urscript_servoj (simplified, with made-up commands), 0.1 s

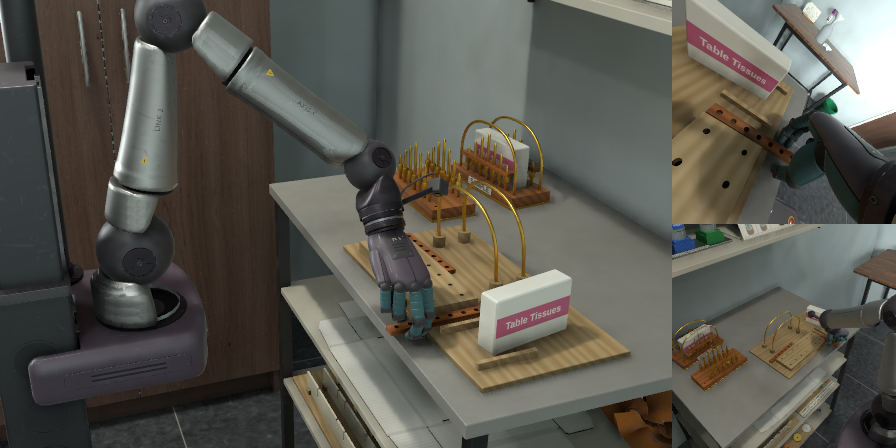R joints 2 13 -17 115 -44 47 99, 418 -215 17, 0 0 -100, 4 -100 0, 30, tips 15 24 124, 23 70 125, 6 70 126, -10 40 66, -22 39 60. Torso joints 503. Base. Camera -50 -1225 668, 30 86 -41, 94 -33 0
servoj([0.0304, 0.2279, -0.2963, 2.0151, -0.7684, 0.8185, 1.7300])
rq_move(174)
set_thumb([0.015, 0.024, 0.124])
set_index([0.023, 0.070, 0.125])
set_middle([0.006, 0.070, 0.126])
set_ring([-0.010, 0.040, 0.066])
set_little([-0.022, 0.039, 0.060])
set_torso([0.503])
set_base([0.000, 0.000, 0.0000])

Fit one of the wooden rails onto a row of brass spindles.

servoj([0.0299, 0.2290, -0.2956, 2.0124, -0.7672, 0.8207, 1.7288])
rq_move(187)
set_thumb([0.015, 0.028, 0.125])
set_index([0.023, 0.067, 0.126])
set_middle([0.006, 0.064, 0.126])
set_little([-0.021, 0.039, 0.060])
